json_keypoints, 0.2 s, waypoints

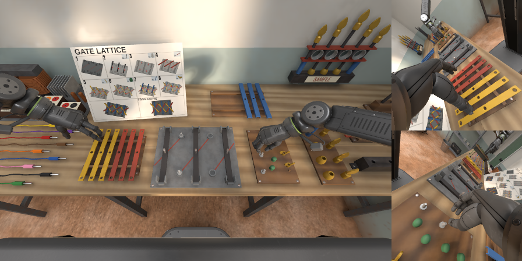R 414 -243 65, 0 1 -100, 0 100 1, 16, tips 13 25 104, 20 53 105, 6 54 105, -8 34 55, -18 33 49. L 414 361 148, 0 0 -100, 0 100 0, 81, tips 13 11 103, 20 -89 104, 5 -90 105, -8 -33 56, -18 -33 50. Base. Head 0 55. Camera 125 0 596, 57 0 -82, 0 -100 0
{"right": {"points": [413.7, -244.5, 185.5, 414.0, -260.6, 65.2, 413.8, -225.0, 65.7], "thumb": [12.7, 25.2, 104.0], "index": [20.2, 53.3, 105.1], "middle": [5.5, 53.6, 105.1], "ring": [-8.1, 33.9, 55.1], "little": [-18.3, 33.0, 49.4]}, "left": {"points": [413.4, 360.7, 268.4, 413.5, 411.0, 148.5, 413.6, 310.4, 148.4], "thumb": [12.7, 10.6, 103.2], "index": [19.8, -89.0, 104.3], "middle": [5.3, -89.5, 105.2], "ring": [-8.3, -33.4, 56.0], "little": [-18.0, -32.6, 50.3]}, "base": [0.0, 0.0, 0.000], "head": [0.000, 0.959]}

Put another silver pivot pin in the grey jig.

{"right": {"points": [417.4, -257.2, 168.2, 417.1, -273.8, 48.1, 417.2, -239.0, 48.3], "thumb": [12.8, 26.8, 104.2], "index": [19.8, 53.8, 104.9], "middle": [5.5, 53.7, 105.0], "ring": [-8.1, 33.9, 54.7], "little": [-18.0, 33.1, 48.8]}, "left": {"points": [413.5, 361.5, 268.1, 412.7, 412.1, 148.2, 414.0, 311.5, 148.0], "thumb": [12.6, 10.3, 103.3], "index": [19.9, -89.0, 104.3], "ring": [-8.3, -33.2, 56.6], "little": [-17.8, -32.6, 50.2]}, "base": [-0.1, 0.1, 0.000]}
